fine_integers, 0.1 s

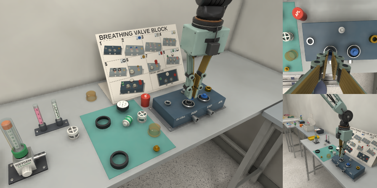R 772 -324 119, -1 1 -100, -17 -99 -1, 11. Base. Camera 367 147 512, 70 -43 -57, -50 -86 4
77239,-32433,11850,-31215,2708,223,1085,0,0,0

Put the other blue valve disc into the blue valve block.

77563,-32668,11150,-31290,2700,-37,828,17,-5,-2
